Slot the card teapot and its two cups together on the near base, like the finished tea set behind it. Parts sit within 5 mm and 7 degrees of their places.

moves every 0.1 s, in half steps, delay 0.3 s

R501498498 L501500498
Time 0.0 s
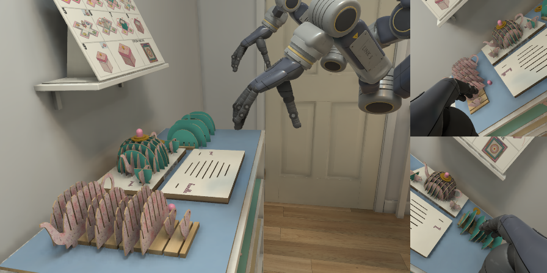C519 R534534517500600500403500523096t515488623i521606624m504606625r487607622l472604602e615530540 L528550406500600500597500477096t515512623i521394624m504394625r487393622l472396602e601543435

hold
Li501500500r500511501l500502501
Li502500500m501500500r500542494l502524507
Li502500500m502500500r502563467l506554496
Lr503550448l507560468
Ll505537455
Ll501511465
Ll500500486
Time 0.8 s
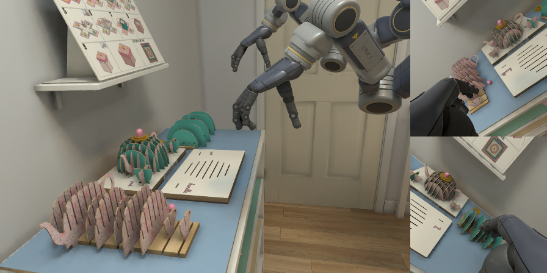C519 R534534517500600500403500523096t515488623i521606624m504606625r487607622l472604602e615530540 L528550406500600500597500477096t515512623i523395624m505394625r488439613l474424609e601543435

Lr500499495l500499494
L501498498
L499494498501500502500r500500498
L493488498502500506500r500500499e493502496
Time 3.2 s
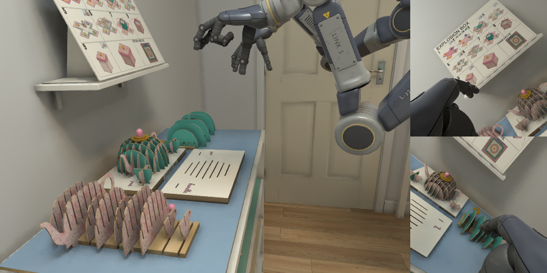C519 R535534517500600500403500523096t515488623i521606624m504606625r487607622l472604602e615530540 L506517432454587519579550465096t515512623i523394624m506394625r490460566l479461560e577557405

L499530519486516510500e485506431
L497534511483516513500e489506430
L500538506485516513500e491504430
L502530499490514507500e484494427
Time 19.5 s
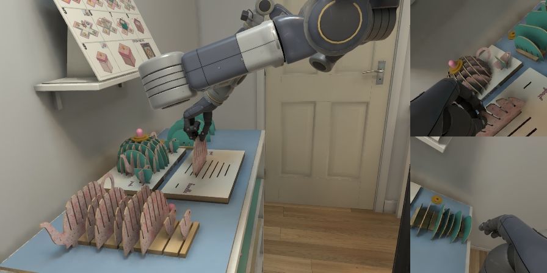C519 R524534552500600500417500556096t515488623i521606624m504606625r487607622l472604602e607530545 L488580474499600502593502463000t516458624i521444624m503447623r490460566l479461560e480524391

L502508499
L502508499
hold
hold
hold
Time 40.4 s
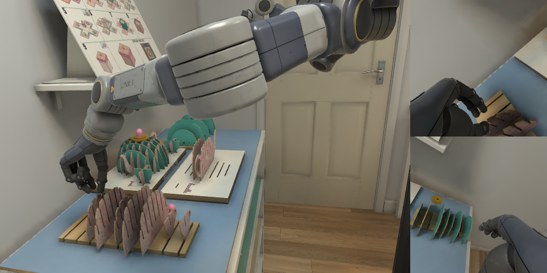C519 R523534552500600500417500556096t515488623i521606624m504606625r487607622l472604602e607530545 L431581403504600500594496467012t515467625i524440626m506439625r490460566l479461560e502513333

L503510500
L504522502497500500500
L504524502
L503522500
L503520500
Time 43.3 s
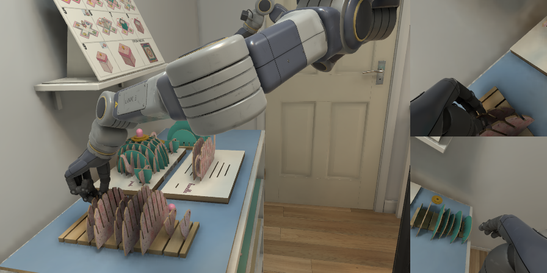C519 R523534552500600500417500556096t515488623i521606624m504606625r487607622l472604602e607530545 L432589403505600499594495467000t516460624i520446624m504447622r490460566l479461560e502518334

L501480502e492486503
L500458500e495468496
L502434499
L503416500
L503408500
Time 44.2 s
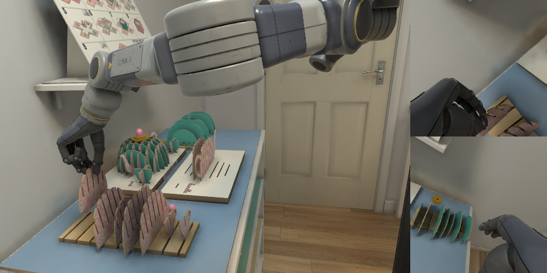C519 R523534552500600500417500556096t515488623i521606624m504606625r487607622l472604602e607530545 L431569403505600499594495467000t516460624i520446624m504448622r490460566l479461560e502507333

L503490500
hold
hold
L518500514
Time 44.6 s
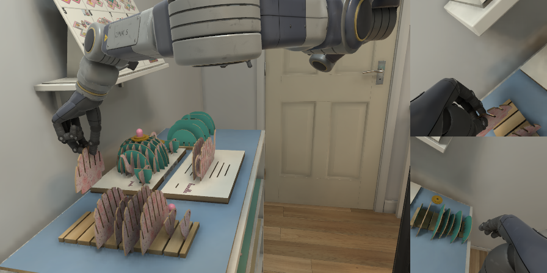C519 R523534552500600500417500556096t515488623i521606624m504606625r487607622l472604602e607530545 L431559403505600499594495467000t516460624i520446624m504448622r490460566l479461560e502500332

L536498528
L546498537499502498500
L553496543e489488511
L563496552502502499500e487486513
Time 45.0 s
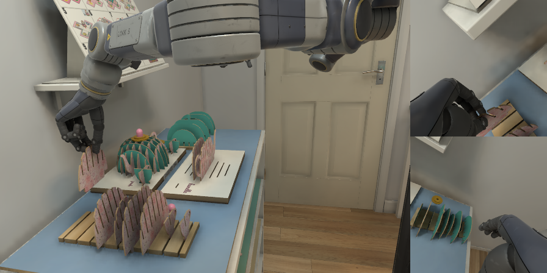C519 R523534552500600500417500556096t515488623i521606624m504606625r487607622l472604602e607530545 L434559406505600499594495467000t516460624i520446624m504448622r490460566l479461560e502500332

L575496561
L581496569500502497500
L585496571e463492541
L585496571500502497500e459492552
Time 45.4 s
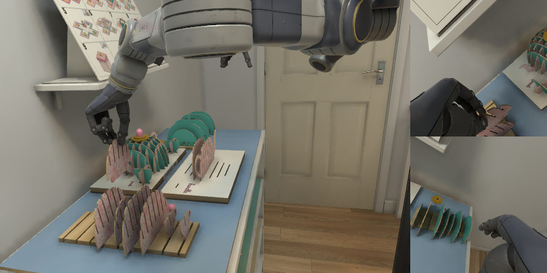C519 R523534552500600500417500556096t515488623i521606624m504606625r487607622l472604602e607530545 L446559416506600499594494466000t516460624i520446624m504448622r490460566l479461560e500498334

L585496571500504497500e457496559
L585496571e454498568
L584496569e453500579
L584496569500502497500e456498590
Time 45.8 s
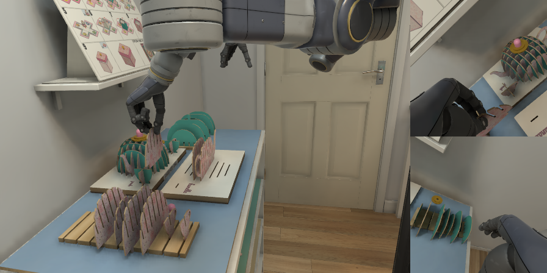C519 R523534552500600500417500556096t515488623i521606624m504606625r487607622l472604602e607530545 L464558432507600499593493465000t516460624i520446624m504448622r490460566l479461560e493497342

L585498571500504497500
L586500570
L584504569500502497500e473506616
L581516566500502497500e486510622
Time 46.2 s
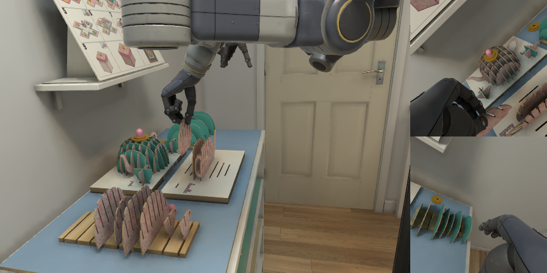C519 R523534552500600500417500556096t515488623i521606624m504606625r487607622l472604602e607530545 L482557447508600499592492463000t516460624i520446624m504448622r490460566l479461560e483496359

L576532563e492520615
L563556550500502500500
L545576536
L523574517502502499500
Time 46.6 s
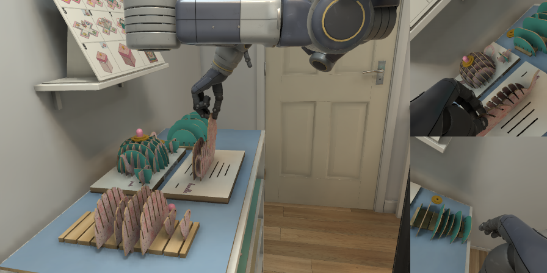C519 R523534552500600500417500556096t515488623i521606624m504606625r487607622l472604602e607530545 L500560463510600499592491461000t516460624i520446624m504448622r490460566l479461560e477498384

L510564503e505534514
L503552498e503520508
L500542497
L500524497
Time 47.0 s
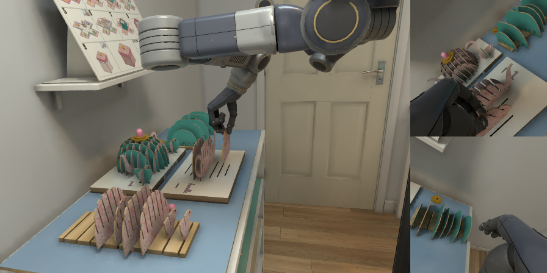C519 R524534552500600500417500556096t515488623i521606624m504606625r487607622l472604602e607530545 L509575470510599499591490460000t516460624i520446624m504448622r490460566l479461560e478507400

hold
hold
hold
hold
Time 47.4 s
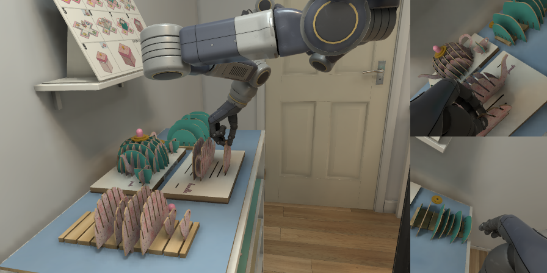C519 R524534552500600500417500556096t515488623i521606624m504606625r487607622l472604602e607530545 L509583470510599499591490460000t516460624i520446624m504448622r490460566l479461560e479512401

hold
L500498497
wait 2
L500502497
L500506497
L500510497
L500510497
hold
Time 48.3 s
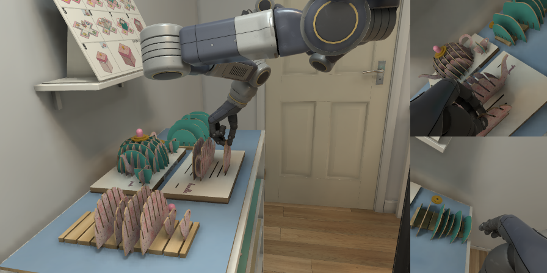C519 R524534552500600500417500556096t515488623i521606624m504606625r487607622l472604602e607530545 L509583470510599499591490460000t516460624i520446624m504448622r490460566l479461560e479512401

hold
hold
L502508499
L502516499
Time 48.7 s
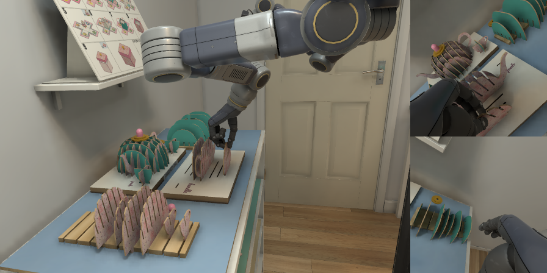C519 R524534552500600500417500556096t515488623i521606624m504606625r487607622l472604602e607530545 L508585470510599499591490460000t516460624i520446624m504448622r490460566l479461560e479513401

L502512496
hold
hold
hold
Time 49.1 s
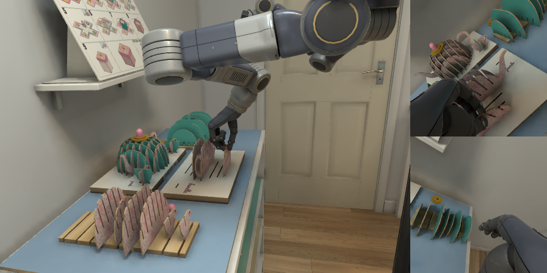C519 R524534552500600500417500556096t515488623i521606624m504606625r487607622l472604602e607530545 L508587470510599499591490460000t516460624i520446624m504448622r490460566l479461560e479514401

Lt500504499i500497500m500495502
Lt500503499i499497500
Lt501503499i499497500m500494503
Lt500505500i500497500m500497501
Lt499504501i501498501m500499501
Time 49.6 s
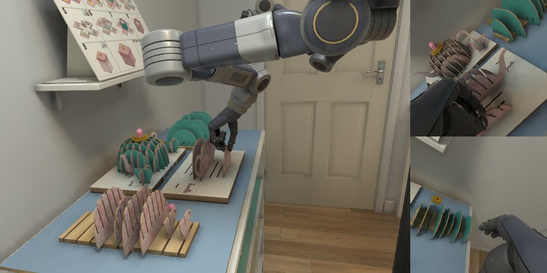C519 R524534552500600500417500556096t515488623i521606624m504606625r487607622l472604602e607530545 L509587469510599499591490460000t516461624i520445624m504448622r490460566l479461560e479514401

Li501501500
Li501503500m500501501
Li500502500
Lt499500500
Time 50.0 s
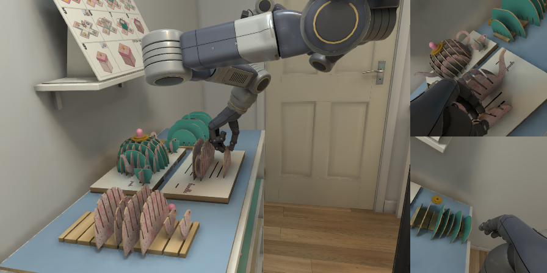C519 R524534552500600500417500556096t515488623i521606624m504606625r487607622l472604602e607530545 L509587469510599499591490460009t516466623i520441624m504442624r490460566l479461560e479514401

hold
Li500500501
hold
L502496499i503496501m502496500
L500478497
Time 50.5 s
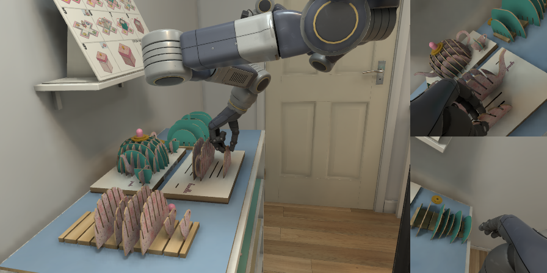C519 R524534552500600500417500556096t515488623i521606624m504606625r487607622l472604602e607530545 L509587469510599499591490460009t515467624i521443625m504443625r490460566l479461560e479514401

L494458492m502497500e494470489
L472450471498498501500
L453454448
L438472432501498502500e496468400
L430490425501498502500e504470391
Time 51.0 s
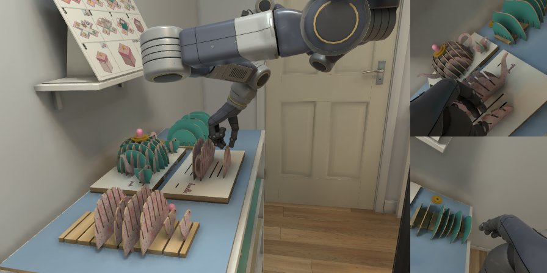C519 R524534552500600500417500556096t515488623i521606624m504606625r487607622l472604602e607530545 L508583469510599499591491460013t515467624i523439626m506439625r490460566l479461560e478511400

L426498423e513476389
L427500425500498503500e521474390
L427502425e530474398
L427502425500496503500e535474405
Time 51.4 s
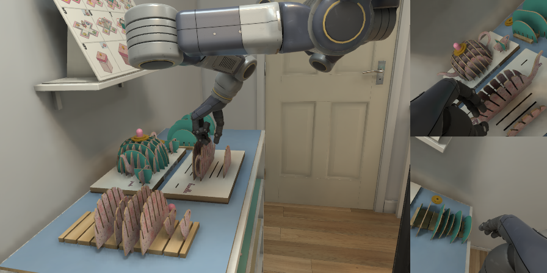C519 R524534552500600500417500556096t515488623i521606624m504606625r487607622l472604602e607530545 L495576456509600499592491462013t514467624i524439626m506439625r490460566l479461560e477504380

L427500425e541478418
L428500426e542476427
L428500426500498503500e540476441
L427500425500496503500e539476450
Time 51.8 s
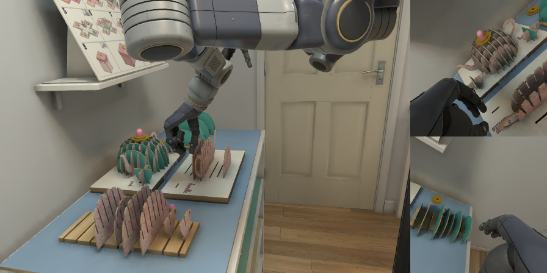C519 R523534552500600500417500556096t515488623i521606624m504606625r487607622l472604602e607530545 L478577440507600499593493463013t514467624i524439626m506439625r490460566l479461560e484498357

L427502425e537478456
L429500428501498502500e533480464
L437500435500498503500e525484476
L447500445500498503500e514488489
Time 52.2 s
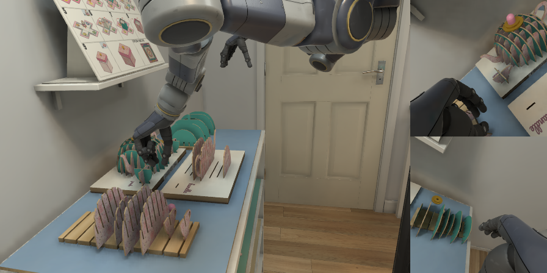C519 R523534552500600500417500556096t515488623i521606624m504606625r487607622l472604602e607530545 L462577423506600499593494465013t514467624i524439626m506439625r490460566l479461560e493493342

L455498454500498503500
L462500461
L469502466
L475498471
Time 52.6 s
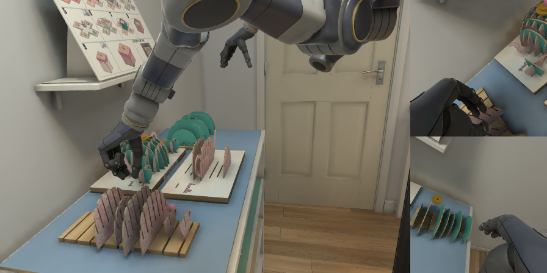C519 R523534552500600500417500556096t515488623i521606624m504606625r487607622l472604602e607530545 L448578409505600499594495466013t514467624i524439626m506439625r490460566l479461560e499489336

L487498483
hold
hold
hold
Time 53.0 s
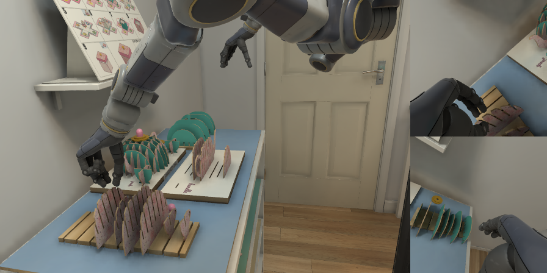C519 R523534552500600500417500556096t515488623i521606624m504606625r487607622l472604602e607530545 L440578402505600499594495467013t514467624i524439626m506439625r490460566l479461560e501488335

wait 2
L504498502
hold
L504500502
hold
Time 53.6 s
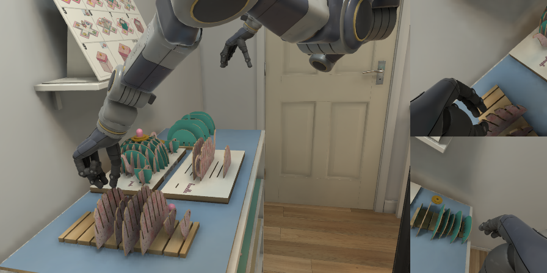C519 R523534552500600500417500556096t515488623i521606624m504606625r487607622l472604602e607530545 L439578401505600499594495467013t514467624i524439626m506439625r490460566l479461560e501488335

hold
L494508502498498494500
L488520501497498490500e474500528
L491524502498500491500e479506521
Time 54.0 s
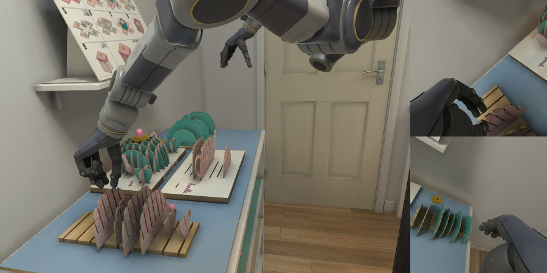C519 R523534552500600500417500556096t515488623i521606624m504606625r487607622l472604602e607530545 L440578401505600499594495467013t514467624i524439626m506439625r490460566l479461560e501488335

L497522500499500496500
L504522499
L506520498
L506512498
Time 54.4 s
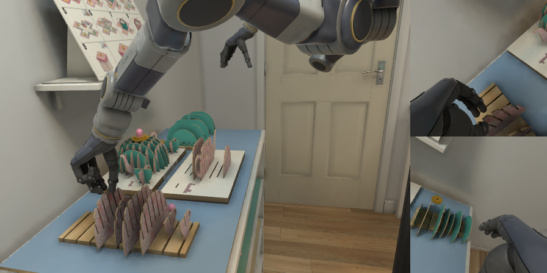C519 R523534552500600500417500556096t515488623i521606624m504606625r487607622l472604602e607530545 L438582402510599498594489467013t514467624i524439626m506439625r490460566l479461560e498489338

hold
hold
hold
hold
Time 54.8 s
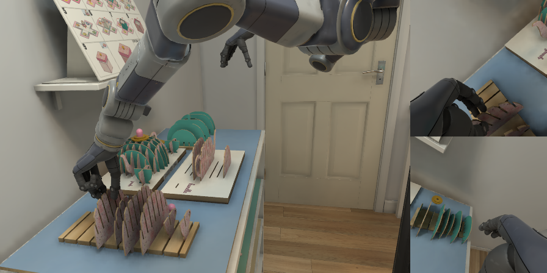C519 R523534552500600500417500556096t515488623i521606624m504606625r487607622l472604602e607530545 L438586401511599498594489468013t514467624i524439626m506439625r490460566l479461560e497492338

hold
L500496497
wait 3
Lt501494500i498506498m499506497
hold
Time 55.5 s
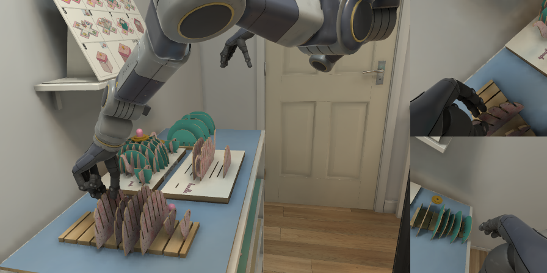C519 R523534552500600500417500556096t515488623i521606624m504606625r487607622l472604602e607530545 L438586401511599498594489468013t514467624i524439626m506439625r490460566l479461560e497492338

Lt501493499i498506498m499506497
Lt501492498i499505498m499505498
Lt501491498m499504499
Lt501491498i499504499m499504499
Lt501490497m500505498
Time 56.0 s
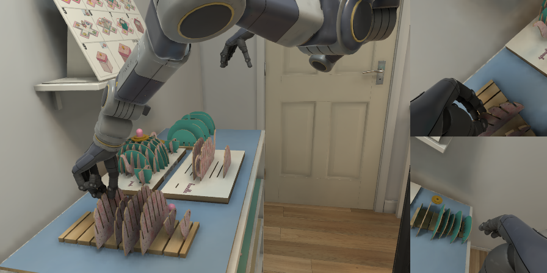C519 R523534552500600500417500556096t515488623i521606624m504606625r487607622l472604602e607530545 L438586401511599498594489468001t515461624i521445624m505446622r490460566l479461560e497492338

Lt501488496
Lt502486495i500505498m501506497
Lt502485494i500506497
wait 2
L501484502
L498464501
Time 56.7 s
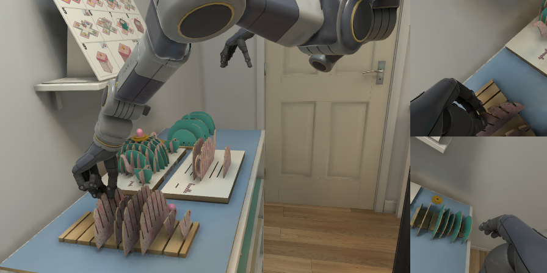C519 R523534552500600500417500556096t515488623i521606624m504606625r487607622l472604602e607530545 L438586401511599498594489468000t516459624i521445624m505447622r490460566l479461560e497492338

L500442500e508462501
L503428500e515466493
L503420500e519480488
L503420500e519490485
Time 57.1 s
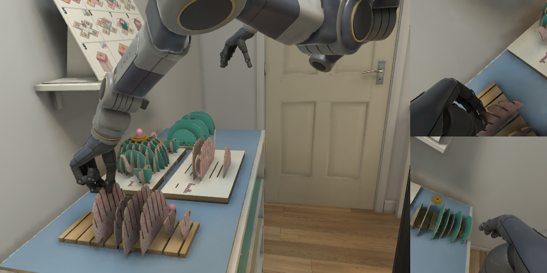C519 R523534552500600500417500556096t515488623i521606624m504606625r487607622l472604602e607530545 L437581401511599498594489468000t516459624i521445624m505447622r490460566l479461560e498490338

L502434499e517506482
L502454499e507514490
L502476499e502508496
Le500506497
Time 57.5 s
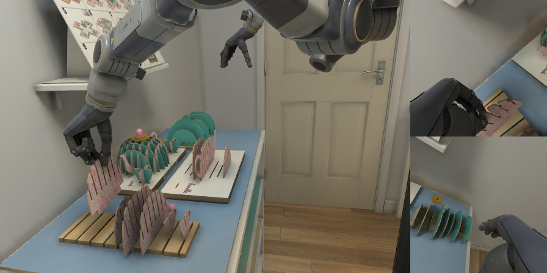C519 R524534552500600500417500556096t515488623i521606624m504606625r487607622l472604602e607530545 L438564402510599498594489468000t516459624i521445624m505447622r490460566l479461560e502484335

hold
hold
L518496514
L533494530
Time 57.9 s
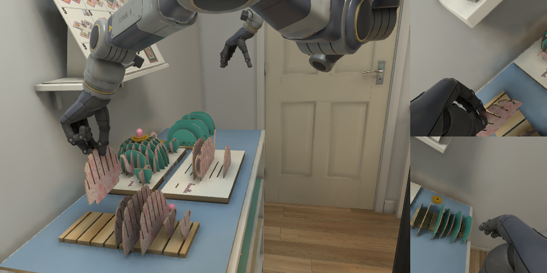C519 R523534552500600500417500556096t515488623i521606624m504606625r487607622l472604602e607530545 L437560401511599498594489468000t516459624i521445624m505447622r490460566l479461560e504486333

L542494541e491508505
L549494548500502503500e486518508
L560492558e482502516
L568490569500502503500
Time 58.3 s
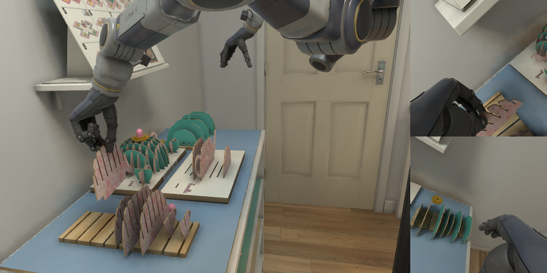C519 R523534552500600500417500556096t515488623i521606624m504606625r487607622l472604602e607530545 L442559406511599497594489468000t516459624i521445624m505447622r490460566l479461560e503485334

L575488574501504502500e466514534
L576488575501504502500e459522542
L576490575500502503500e453508554
L576492575500502503500e449514565
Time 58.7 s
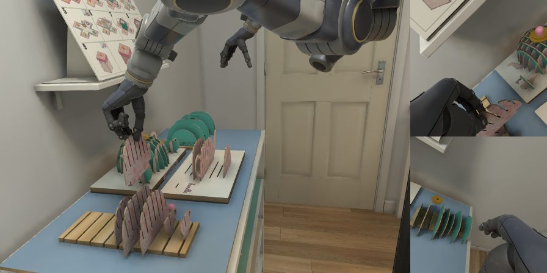C519 R523534552500600500417500556096t515488623i521606624m504606625r487607622l472604602e607530545 L455557419508600497594491466000t516459624i521445624m505447622r490460566l479461560e500486337

L576490575501502502500e449524575
L576490575501502502500
L576490575500502503500
L577492574500504503500
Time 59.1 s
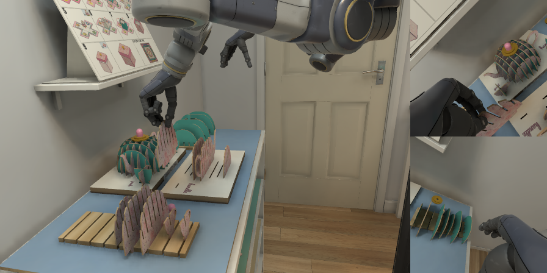C519 R523534552500600500417500556096t515488623i521606624m504606625r487607622l472604602e607530545 L471555436506600497593493464000t516459624i521445624m505447622r490460566l479461560e490489347

L577496574e471494616
L575504574501502502500e481498623
L571522572501502502500e491514626
L566544563501502502500e499530617
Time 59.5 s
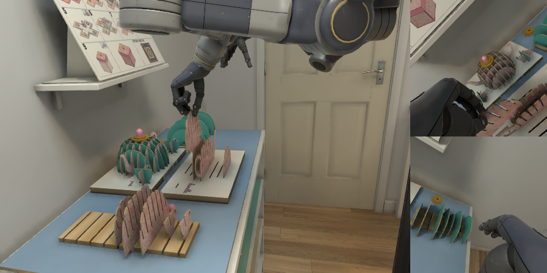C519 R523534552500600500417500556096t515488623i521606624m504606625r487607622l472604602e607530545 L487554453504600497592495462000t516459624i521445624m505447622r490460566l479461560e480491369

L546562543501502502500e502538582
L525574523e506540554
L512568506
L503556498
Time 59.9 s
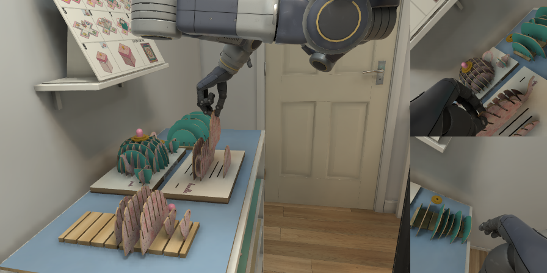C519 R524534552500600500417500556096t515488623i521606624m504606625r487607622l472604602e607530545 L502560468503600498592497461000t516459624i521445624m505447622r490460566l479461560e478493395

L500548497
L500540497
L502524499
hold
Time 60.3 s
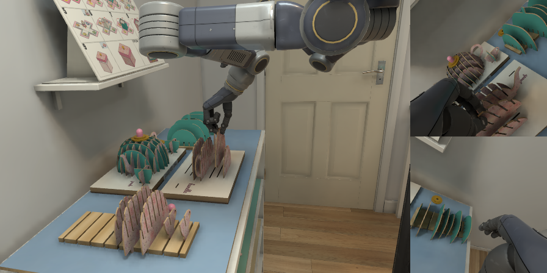C519 R524534552500600500417500556096t515488623i521606624m504606625r487607622l472604602e607530545 L504575470503600498592497461000t516459624i521445624m505447622r490460566l479461560e478502403

hold
hold
hold
hold
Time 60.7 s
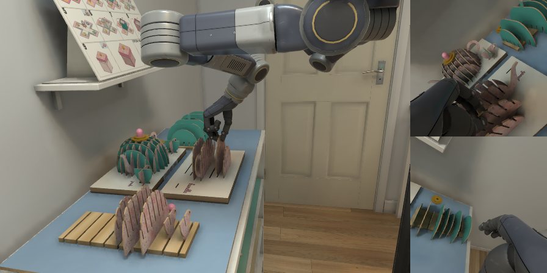C519 R524534552500600500417500556096t515488623i521606624m504606625r487607622l472604602e607530545 L504579470503600498592497461000t516459624i521445624m505447622r490460566l479461560e478506403

L499500496
hold
hold
L502498496
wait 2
L500500497500502503500
hold
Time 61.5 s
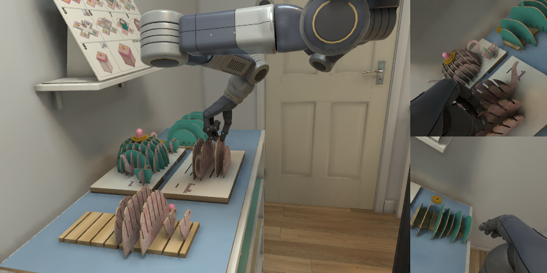C519 R524534552500600500417500556096t515488623i521606624m504606625r487607622l472604602e607530545 L504579470503600498592497461000t516459624i521445624m505447622r490460566l479461560e478506403

L502500499
hold
hold
hold
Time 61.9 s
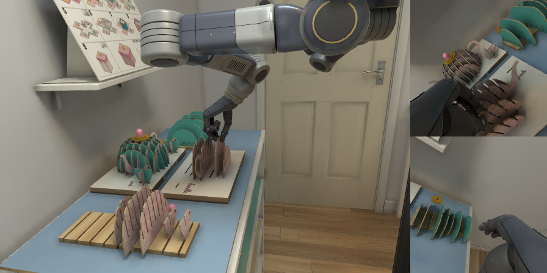C519 R524534552500600500417500556096t515488623i521606624m504606625r487607622l472604602e607530545 L504579470502600498592498460000t516459624i521445624m505447622r490460566l479461560e478506403

L502502499
L502506499
L500508497
L500508497e502496506
Le501494504
hold
